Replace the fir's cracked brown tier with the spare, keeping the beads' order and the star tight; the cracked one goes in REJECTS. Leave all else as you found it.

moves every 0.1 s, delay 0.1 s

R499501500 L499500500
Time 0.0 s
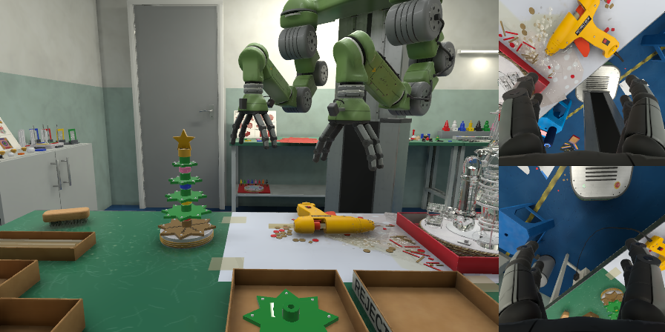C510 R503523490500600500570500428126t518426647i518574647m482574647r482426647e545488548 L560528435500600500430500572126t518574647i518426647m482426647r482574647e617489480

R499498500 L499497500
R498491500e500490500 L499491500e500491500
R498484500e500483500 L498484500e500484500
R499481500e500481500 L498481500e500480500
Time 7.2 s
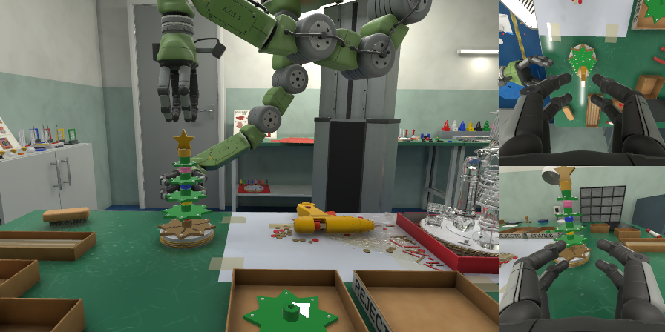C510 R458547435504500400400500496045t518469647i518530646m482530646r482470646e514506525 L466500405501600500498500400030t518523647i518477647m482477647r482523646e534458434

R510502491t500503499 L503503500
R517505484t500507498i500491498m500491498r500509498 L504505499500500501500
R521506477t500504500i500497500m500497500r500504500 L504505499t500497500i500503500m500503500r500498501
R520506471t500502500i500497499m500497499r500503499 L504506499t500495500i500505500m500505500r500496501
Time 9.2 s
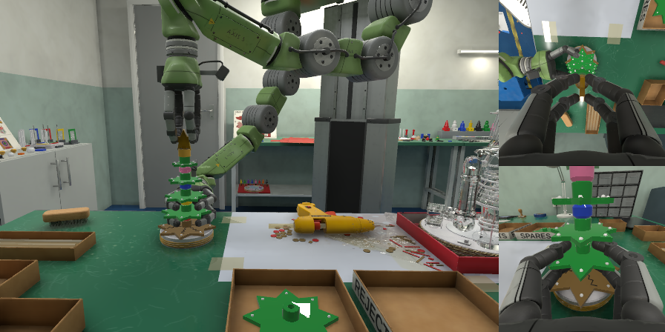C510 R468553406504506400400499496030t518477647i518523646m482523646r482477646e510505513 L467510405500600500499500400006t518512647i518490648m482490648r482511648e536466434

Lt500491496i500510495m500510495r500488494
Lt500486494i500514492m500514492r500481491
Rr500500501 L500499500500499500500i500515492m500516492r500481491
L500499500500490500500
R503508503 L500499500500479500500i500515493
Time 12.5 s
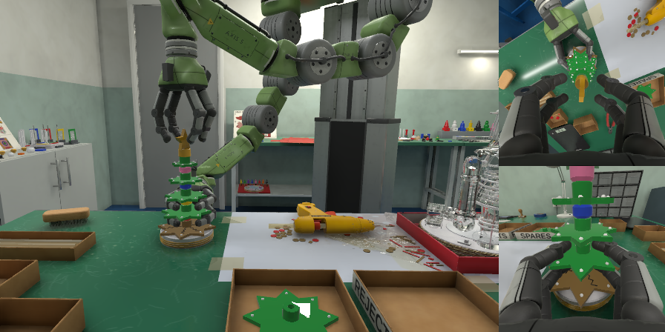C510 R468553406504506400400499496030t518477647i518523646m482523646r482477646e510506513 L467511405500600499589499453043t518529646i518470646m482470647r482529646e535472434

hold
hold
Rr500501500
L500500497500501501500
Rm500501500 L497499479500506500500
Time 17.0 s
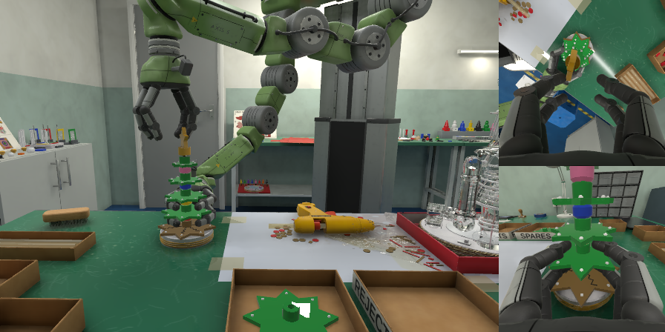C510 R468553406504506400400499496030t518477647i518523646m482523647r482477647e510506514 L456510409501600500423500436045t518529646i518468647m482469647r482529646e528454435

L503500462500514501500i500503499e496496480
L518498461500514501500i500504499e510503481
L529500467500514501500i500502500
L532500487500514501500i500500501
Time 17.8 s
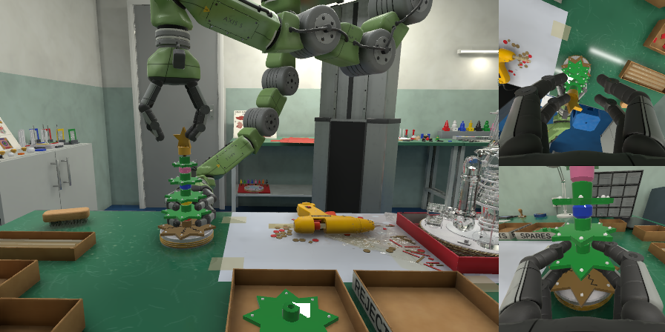C510 R468553406504506400400499496030t518477647i518523646m482523647r482477647e511508514 L466509396499600500404499472043t518529646i518470647m482473646r482529646e535457430

Lm500497500
Rm500499500r500501499 Lm500499500
Lm500501500
L501500499500500500500
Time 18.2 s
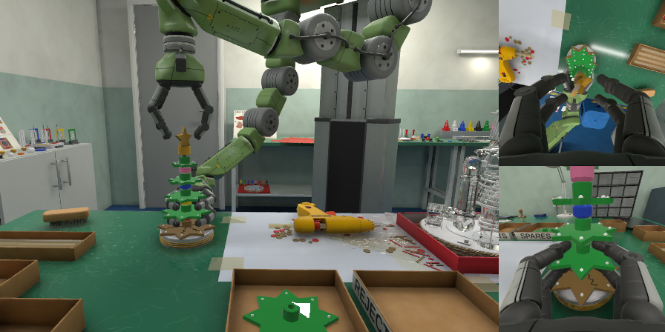C510 R468553406504506400400499496030t518477647i518523646m482523647r482477647e511508514 L466509405500600500402500480043t518529646i518470647m482469646r482529646e536458434

L501500500500505500500
Rr500501500 L501500500500511500500
L501501500500523500500
Re500500500 L502501499500533500500t500498500i500503500m500502500r500498500e501501500
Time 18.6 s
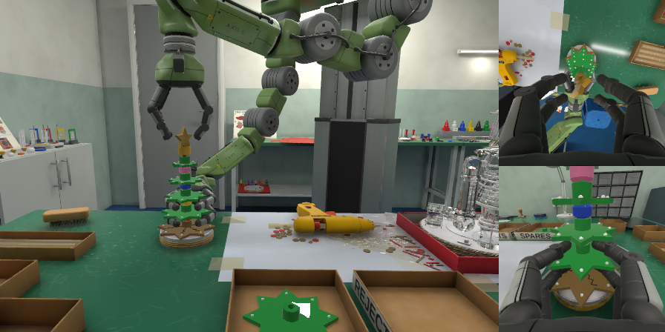C510 R468553406504506400400499496030t518477647i518523646m482523647r482477646e511508514 L467509405500600500401500487043t518529646i518470647m482470646r482529646e537458435

L502502499500538500500t500492500i500508500m500508500r500492500
L502502499500536500500t500489500i500512500m500511500r500489500
Re496490496 L502501499500528500500t500499500i500502500m500502500r500498500e500503499
Re495492496 L501500499500518500500t500496499i500508498m500507498r500493498
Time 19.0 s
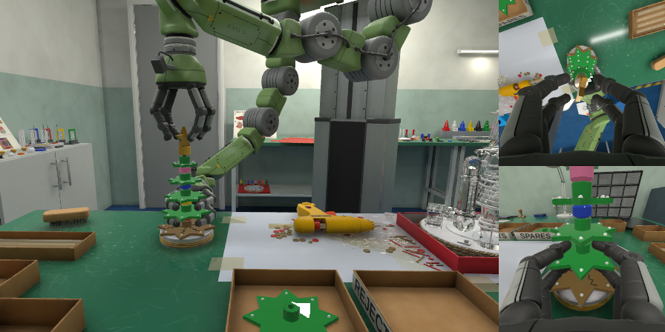C510 R468553406504506400400499496030t518477647i518523646m482523647r482477646e511508514 L467510404500600500406500535030t518522646i518477647m482476646r482523646e537458435

L501501500500509500500t500496500i500504500m500503500r500496500
Rr500502500 Lt500496501
Lt500497501i500503501m500502501r500497501
Lt500496500i500504500m500504500r500496500
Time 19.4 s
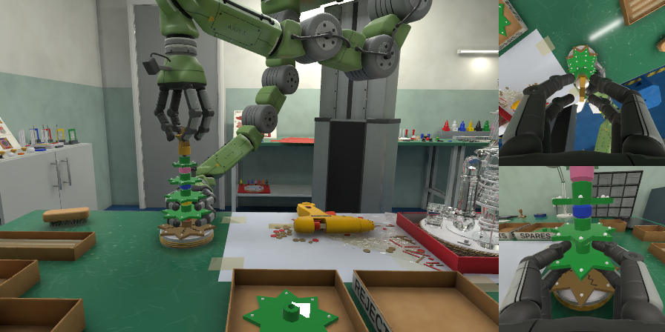C510 R468553406504506400400499496030t518477647i518523646m482523647r482477646e509505513 L467510404500600500414500551020t518518646i518482646m482480646r482518646e537458435

Rm500501500 Lt500495500i500505500m500504500r500496500
Lt500495500i500505500m500504500r500495500
Lt500495500i500505500m500504500r500496500
Lt500495500i500505500m500504500r500496500
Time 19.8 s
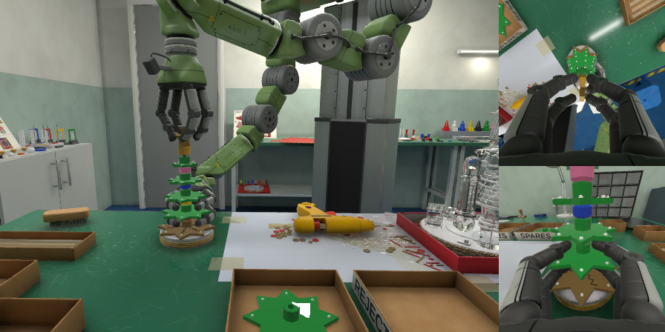C510 R468553406504506400400499496030t518477647i518523646m482523647r482477647e509505513 L467510404500600500414500551010t518513647i518487647m482484646r482514646e537458435

Lt500499500i500505500m500504500r500495500
Li500501500m500504500
Rr500501500 Lm500504500r500500499
Rm500499500 Li500500499m500505500r500501499
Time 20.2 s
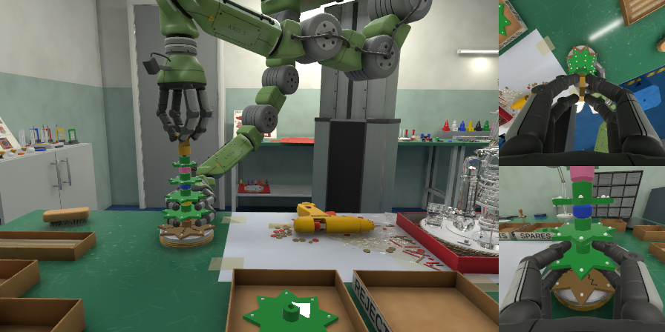C510 R468553406504506400400499496030t518477647i518523646m482523647r482477647e509505513 L467510404500600500414500551006t518512647i518490647m482488646r482511647e537458435

Lt500495498i500507497m500504498r500494497
Lt500491496i500513495m500509496r500486495
Lt500487494i500518492m500514492r500481492
L500500499500498500500m500515493
L500499499500488500500
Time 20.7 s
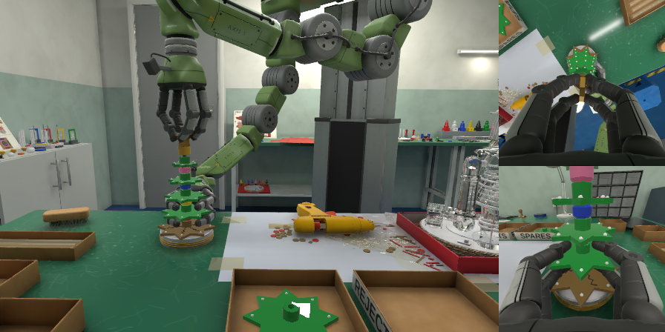C510 R468553406504506400400499496030t518477647i518523646m482523647r482477647e509505513 L467510404500600500414500550003t518510646i518491646m482490646r482509646e537458435

L501499499500475501500r500484493
L501499499500461501500m500515493
L501499499500452500500
Rm500500499 L500499499500448500500
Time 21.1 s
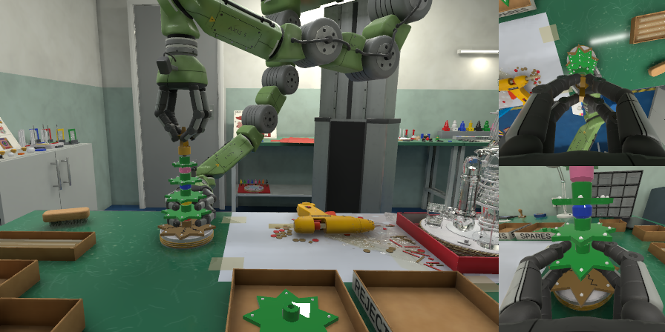C510 R468553406504506400400499496030t518477647i518523646m482523647r482477647e510505513 L467510404499600500401499512003t518510646i518492646m482490646r482509646e537461435

L500499499500448500500
L501499499500448500500
L501499499500447500500
L501499499500447500500
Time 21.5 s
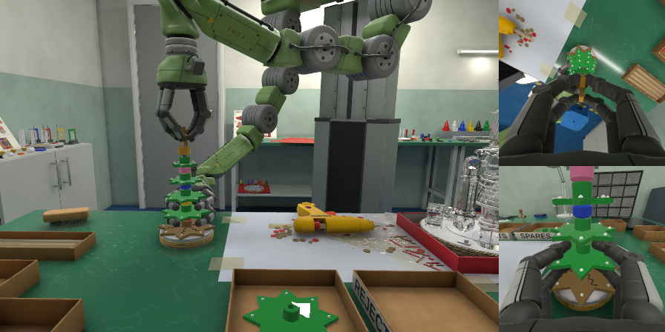C510 R468553406504506400400499496030t518477647i518523646m482523646r482477647e509505513 L467510404500600500419500442003t518510646i518492646m482490646r482509646e536464434

Rm500500501 L501499499500447500500
L501499499500447500500
L501499499500447500500
L501499500500447500500
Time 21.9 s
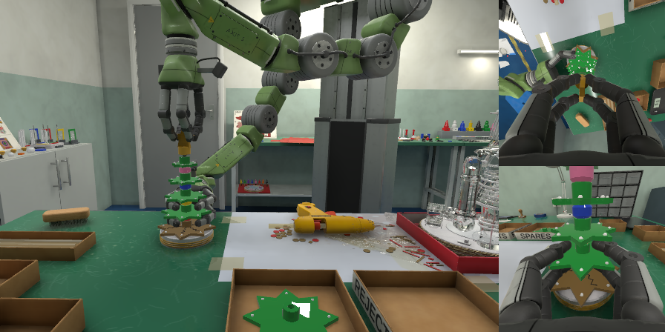C510 R468553406504506400400499496030t518477647i518523646m482523647r482477647e509505513 L467510404500600500481499402003t518510646i518492646m482490646r482509646e536468434

L501499500500448500500
L501499499500447500500i500516493m500516492e497502499
L501499499500451500500
Re499502499 L500496500501468500500e499494499
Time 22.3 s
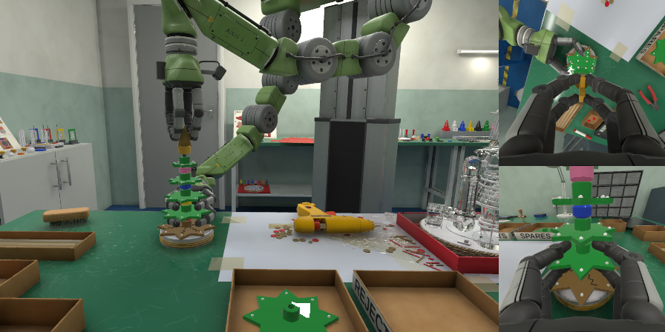C510 R468553406504506400400499496030t518477647i518523646m482523647r482477647e510505513 L467509404500600499553499415003t518510646i518492646m482490646r482509646e535471434

Rm500500499e500503500 L500491500e499489499
L501483500500498500500
L501479500
R503504503499500500500 L500480500
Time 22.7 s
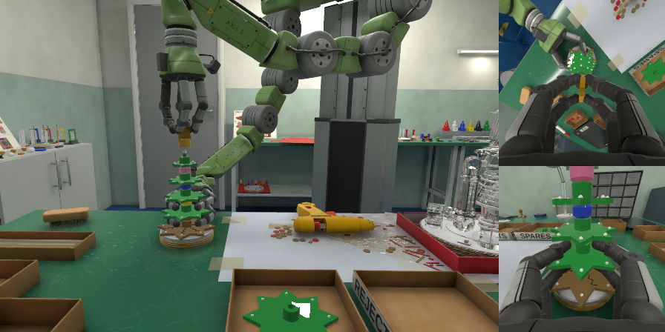C510 R468553406504506400400499496030t518477647i518523646m482523646r482477647e510506513 L467505404500600499568500427003t518510646i518492646m482490646r482509646e535467433

R502499502497500499500r500501499 L500486500
R501495501496500499500 L501493500
R501491501496500500500
R501491501 L502499501
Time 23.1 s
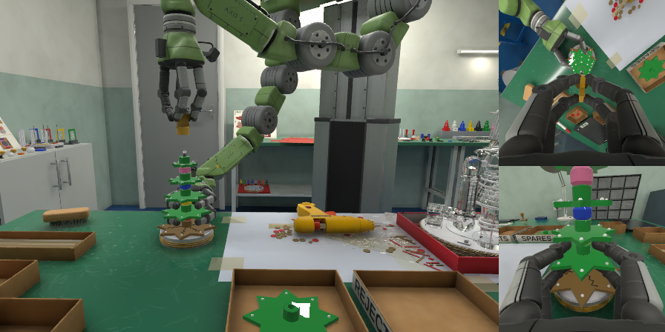C510 R468552406505502400400500495030t518477647i518523646m482523646r482478646e510506513 L467500404500600499568500427003t518510646i518492646m482490646r482509646e534463433

Rr500499501e500501500 Le501492500
R501498501499500500500
R501499500
R501500500
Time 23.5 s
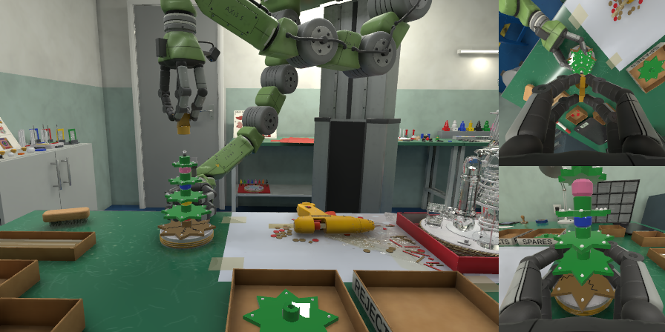C510 R468550406504500400400500496030t518477647i518523646m482523646r482477647e510506514 L467500404500600499568500427003t518510646i518492646m482490646r482509646e535461434

L501499500
L502499500t500487494i500517492m500518491r500483492
R500499500 L507500499t500486494i500519491m500519490r500482492
R499500500 L514502497500499500500
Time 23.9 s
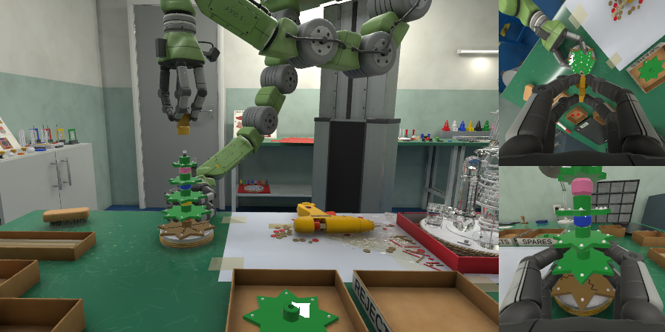C510 R468550406504500400400500496030t518477647i518523646m482523646r482477647e510506514 L467500404500600500568500426003t518510646i518492646m482490646r482509646e535461434

L527504494500498500500
L539508490500497500500
L548517488501496500500
L551527487501496499500
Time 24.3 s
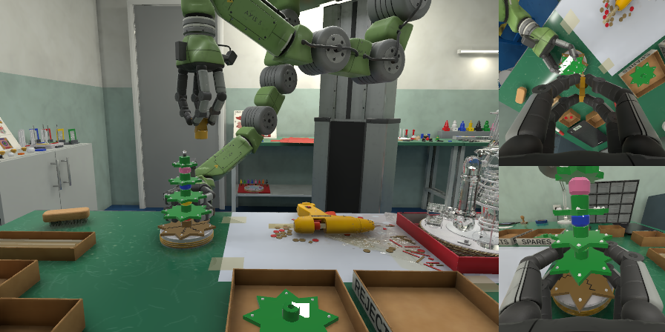C510 R467550406505500400400500495030t518477647i518523646m482523646r482477647e510506513 L479502401499600499570500429002t518510646i518492646m482490646r482509646e543465434

L544541489500496499500
L534551491500496499500
L525558494500497499500
L519560496500497499500
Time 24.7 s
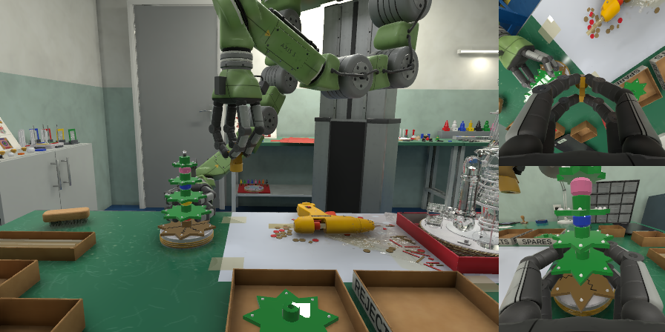C510 R467550406504500400400500496030t518477647i518523646m482523646r482477647e509506513 L495520396500600500574500433002t518510646i518492646m482490646r482509646e556479435

R500499501 L515560497500497500500
L512557498500498500500
L507548500
L503538501
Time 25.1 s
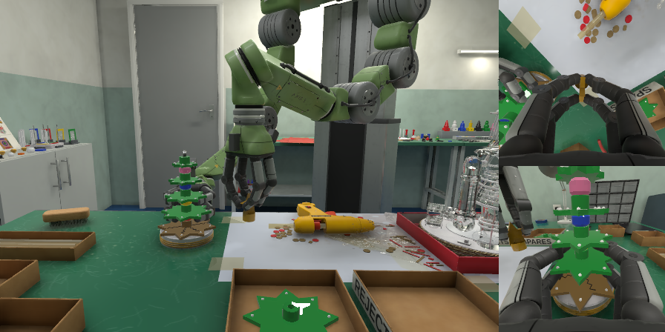C510 R467550406504500400400500496030t518477647i518523646m482523646r482477647e510506514 L501544395501600501576500435002t518510646i518492646m482490646r482509646e563493437

L501525501
L501516500
L501509500
Rt500503500i500497500m500498501r500503500 L501504501t500489495i500514494m500515493r500486494
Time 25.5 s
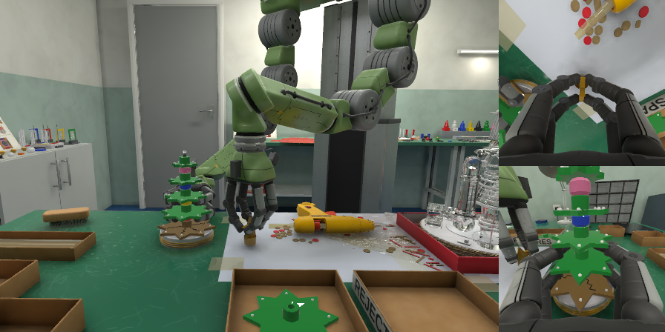C510 R467550406504500400400500496030t518477647i518523646m482523646r482477647e510506514 L501554395501600500576500435002t518510646i518492646m482490646r482509646e564497438

Rt500505500i500495500m500496501r500505500 L501501501t500496498i500505498m500505498r500495498
Rt500505500m500496500r500505500 Lt500501500i500499500m500499500r500501500
Rt500505500i500495500m500494500r500505500 Lt500501500i500499500m500499500r500501500
Rt500501500i500499500m500494500r500506500 Lt500502500i500499500m500499500r500502500
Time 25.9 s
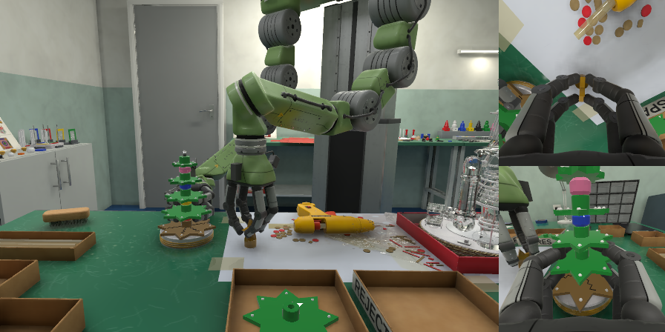C510 R467550406504500400400500496022t518482647i518519647m482520647r482481647e510506514 L501555395500600500576500435005t518511647i518490647m482489646r482510647e564498438

Rt500501500m500499500r500502500 Lt500502500i500498500m500498500r500502500
Rt500507498i500491497m500492497r500509497 Lt500506500i500493500m500494500r500506500
Rt500512495i500484494m500485493r500516493 Lt500508500i500490500m500491500r500509500
Rt500513495i500482493m500483493r500518492 Lm500493500r500508500
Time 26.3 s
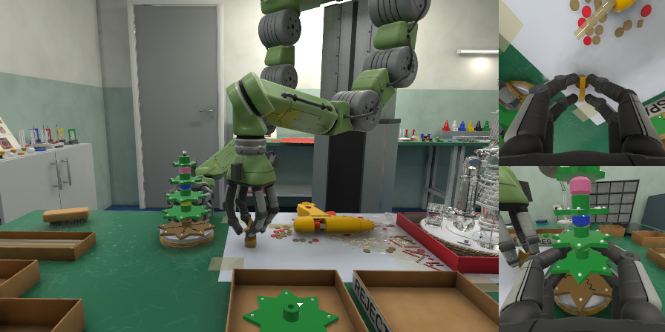C510 R467550406504500400400500496020t518483647i518518647m482518647r482483647e510506514 L501555395500600500576500435014t518516647i518486647m482485646r482514647e564498438

hold
Rt500510496i500486495m500487495r500514494
hold
hold
Rr500514495
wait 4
L501499501
hold
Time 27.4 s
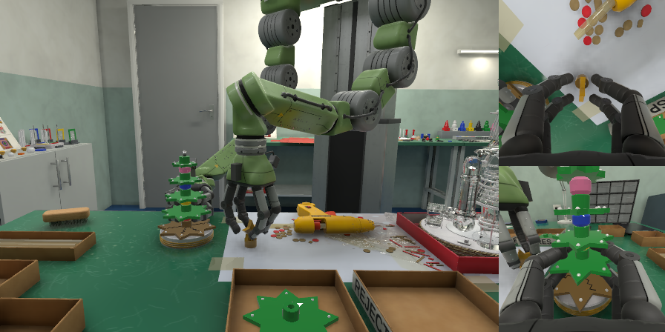C510 R467550406504500400400500496019t519483647i518518646m482518646r482483647e510506513 L501555395500600500576500435026t518521647i518479647m482479646r482521647e564498439

hold
R500495501 L500492501t500502500i500497500m500497500r500503500
R500489501 L500484501499500501500t500503500
R500479501 L501473502499502501500r500503500
R501471501t500511496i500485495m500486495r500515494 L501466504499505501500t500502500i500498500m500498500r500502500
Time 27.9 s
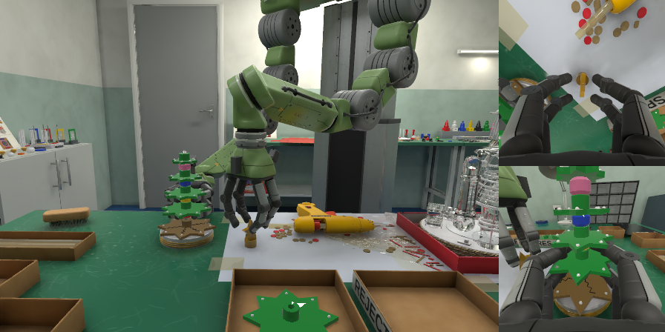C510 R467548406505500400400500495019t519483647i518518646m482517646r482483647e510506514 L501551395500600499576500435030t518523647i518477647m482477646r482523647e565497439

R501462501t500510496i500486495m500487495r500514494 L500469507497510502500t500502500i500498500m500498500r500502500
R500457501 L499479511495516502500m500498500
R500453501 L499488514494522502500
R500453501t500511495i500484494m500485494r500516493 L498492516492527502500
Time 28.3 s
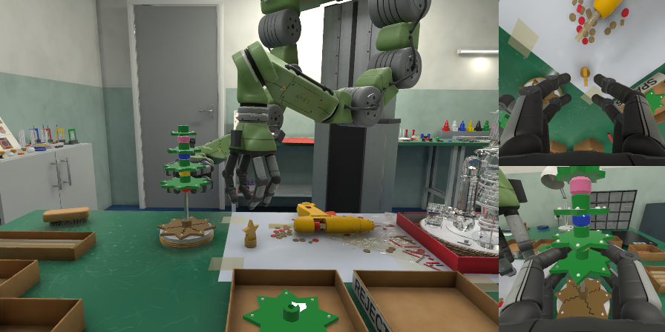C510 R467532406504500400400500496019t519483647i518518646m482517646r482483646e515505519 L500540398496600495564498423034t518525647i518475647m482475646r482525647e566495441

R501454501t500513495i500482494m500484494r500518493 L498495517490532502500
R500456501t500514494i500480492m500482492r500520491 L498497518488536502500
R499463503 L498497518486539501500
R497471505m500482493r500520492 L498497518484540500500
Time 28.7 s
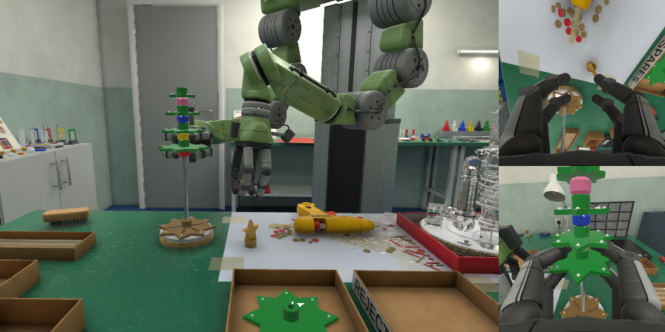C510 R467514406504500400400500496018t519484646i518518646m482517646r482483646e518502522 L499538405488598483522486403034t518525647i518475647m482475646r482525647e572498447

R493482512 L497497518483539498500
R488490518 L496498517482538497500
R482497526 L494499516481537496500
R477498532 L492500515481537494500
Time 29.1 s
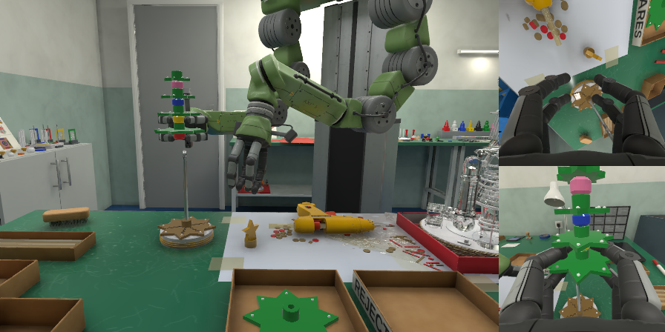C510 R463508411504500400400500496018t519484646i518518646m482517646r482483646e519500524 L497537411478592469468463413034t518525647i518475647m482475646r482525647e580500454

R475499536 L490501513480536492500
R475499537e495497503 L488502511479535491500
R474499537e493497502 L486503508477535490500
R474499535e491498501 L486503505476534489500
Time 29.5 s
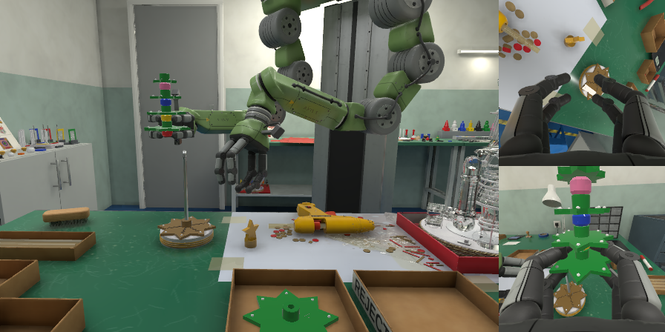C510 R453507426504500400400500496018t519484646i518518646m482517646r482483646e518500526 L492538416469584456427449454034t518525647i518475647m482475646r482525647e585501458

R477500532e490499501 L486505502476532488500
R481499527e491499501 L486505500475531487500
R487499519e493499501 L486505499475530486500
R493500511e496499501 L486505498475528485500
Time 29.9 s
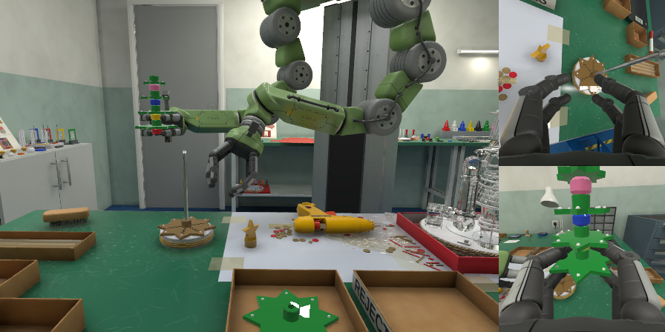C510 R444507439504500400400500496018t519484646i518518646m482517646r482484646e514499526 L486540416461573445409459510034t518525647i518475647m482475646r482525647e587502459

R498499505e498499500 L486504497476524486500
R500499502e500500500 L486505498479520488500
Re500500500 L486505498483516490500
L486504498486512492500
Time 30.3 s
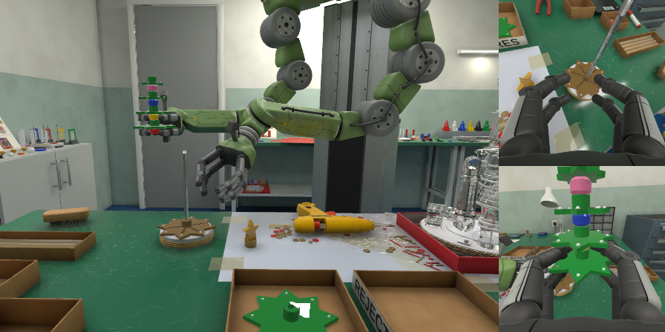C510 R442508441504500400400500496018t519484646i518518646m482517646r482484646e513499526 L479542415454562437414486549034t518525647i518475647m482475646r482525647e585503459

L487504498490508494500
L489504498494505496500
hold
L499499499
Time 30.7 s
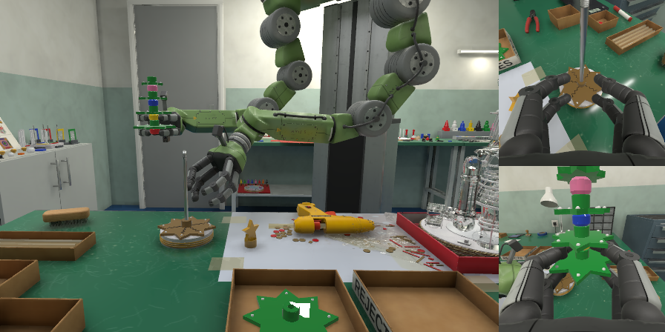C510 R442508441504500400400500496018t519484646i518518646m482517646r482484646e513499526 L473543414452558434419500558034t518525647i518475647m482475646r482525647e581503459

hold
hold
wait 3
R502499499
hold
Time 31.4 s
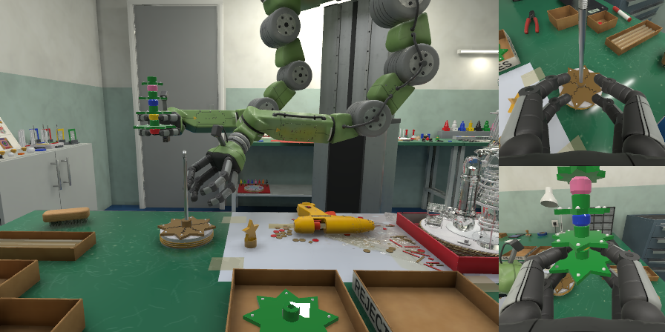C510 R442508441504500400400500496018t519484646i518518646m482517646r482484646e513499526 L473543414452558434419500558034t518525647i518475647m482475646r482525647e580503459

hold
R501499501
hold
L500501499t500499500i500501500m500501500r500499500
L498504495
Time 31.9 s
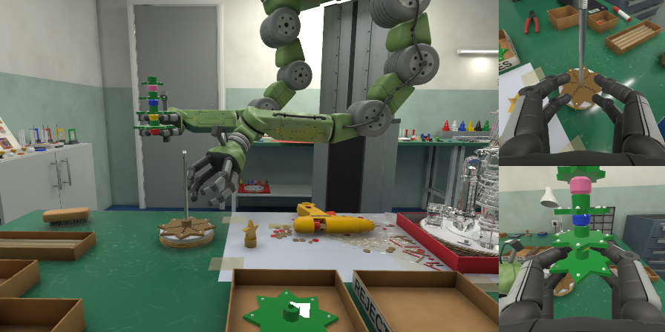C510 R442508441504500400400500496018t519484646i518518646m482517646r482484646e513499526 L473543414452558434419500558034t518525647i518475647m482475646r482525647e580503459

L495508489
L491512483m500501500
L489514481499500501500
L490513484
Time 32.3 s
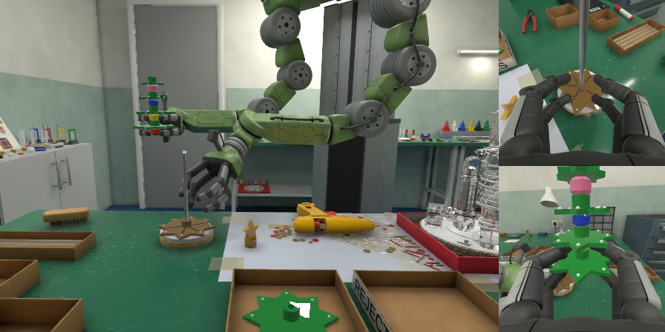C510 R442508441504500400400500496018t519484646i518518646m482517646r482484646e513499526 L471546410452558434419500558033t518524647i518476647m482476646r482524647e577503458

L493510488
L495507491
L497504494
L499501497
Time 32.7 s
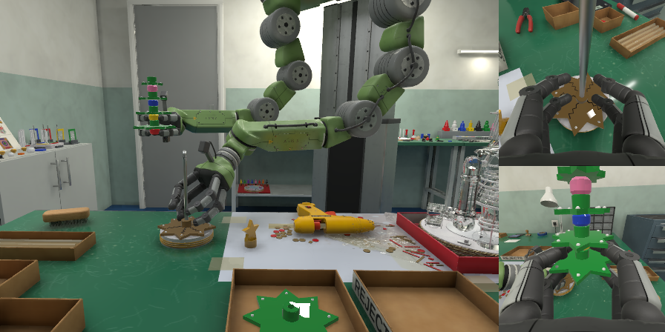C510 R442508441504500400400500496018t519484646i518518646m482517646r482484646e513499526 L467551404452557433419500558033t518524647i518476647m482476646r482524647e573503457

hold
hold
Lt500495500i500506500m500504500r500495500
hold
Lt500495500i500506500m500504500r500495500
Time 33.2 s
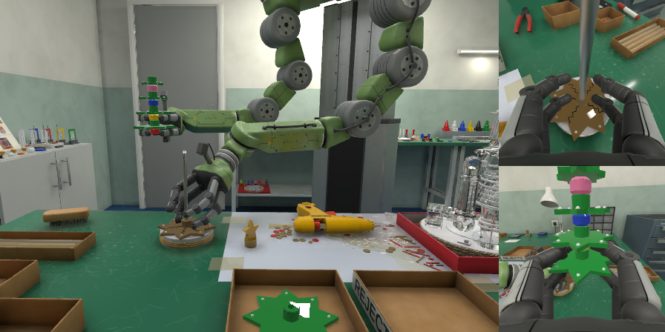C510 R442508441504500400400500496018t519484646i518518646m482517646r482484646e513499526 L466552403452557433419500558031t518523647i518477647m482477646r482523647e572503456

Lt500495500i500506500m500504500r500495500
Lt500495500m500504500r500495500
Lm500504501
Lt500498499i500504498m500503499r500496498
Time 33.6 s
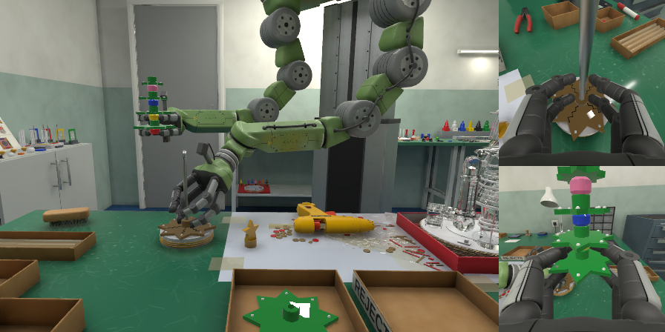C510 R442508441504500400400500496018t519484646i518518646m482517646r482484646e513499526 L466552403452557433419500558016t518516647i518484647m482482646r482518647e572503456

Lt500499500i500500499m500504500r500497500
Lr500497499
Li500499501m500504500r500496500
Lt500501500m500505499r500496499
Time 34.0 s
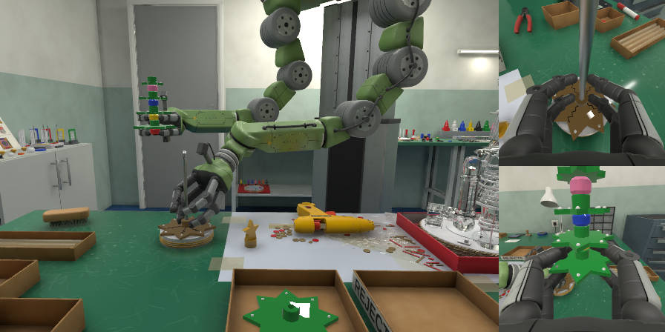C510 R442508441504500400400500496018t519484646i518518646m482517646r482484646e513499526 L466552403452557433419500558013t518515647i518485647m482483648r482517647e572503456

L501500500r500495499
Lm500506498
Lr500494498
L501499500
L501494500m500507498r500493498
L501485500
L501471500
L501459500m500508497r500492497
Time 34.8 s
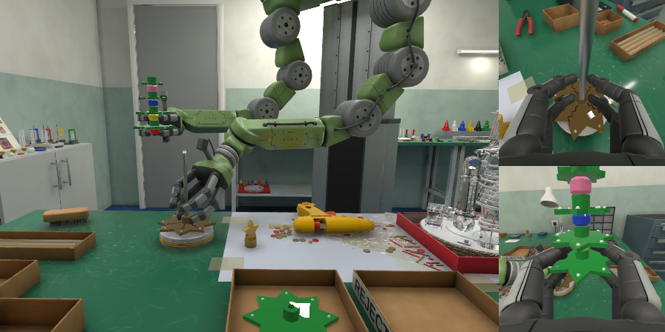C510 R442508441504500400400500496018t519484646i518518646m482517646r482484646e513499526 L466548403452557433419500558014t518515647i518486647m482483647r482517647e572503456

L501452500
Ri501479491m501482493r501519492 L501449500r500491497
L501448500m500509497
L501448500r500491497
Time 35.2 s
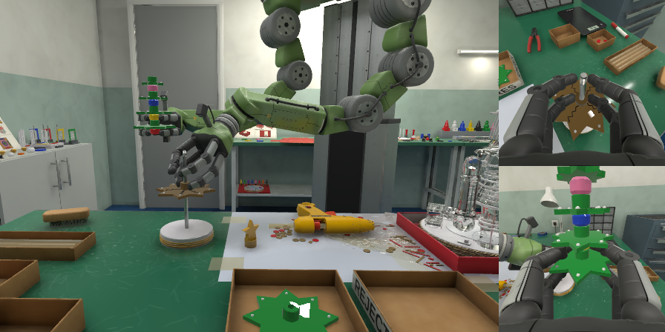C510 R442508441505500400400500495018t519484646i518518646m482517646r482483646e513499526 L466529403452557434419500559014t518515647i518486647m482483647r482517647e573500456

L501449500
L501452499m500510497r500490497
L505462497500499500500r500490496
L510475494500497500500m500510496r500489496
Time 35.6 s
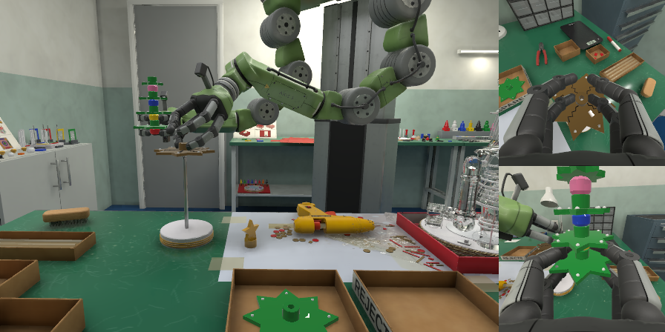C510 R442508441504500400400500496018t519484646i518517646m482517646r482483646e513499526 L466509403452557434419500559014t518515647i518486647m482483647r482517647e571495456

L521492487500493500500m500511496
L531505479500489500500
L542515471500486500500r500489496
Ri501480491m501483493r501519492 L549518467500484500500r500488496
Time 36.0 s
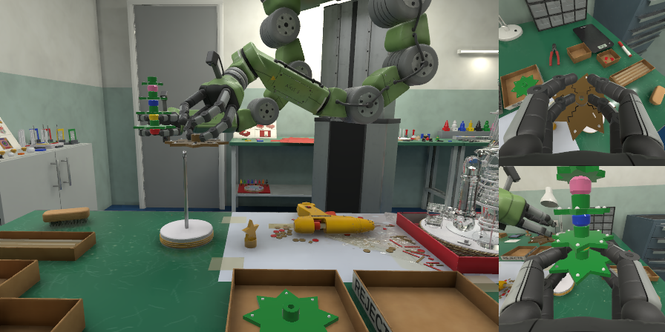C510 R442508441505500400400500495018t519484646i518517646m482517646r482483646e513499526 L476507396459557429413499549014t518515647i518486647m482484647r482516647e573494455

L553520464500482500500m500512496
L555520463499481500500
R501499500500501500500 L555520462499481499500m500512495r500487495
L555521462500482499500m500513495
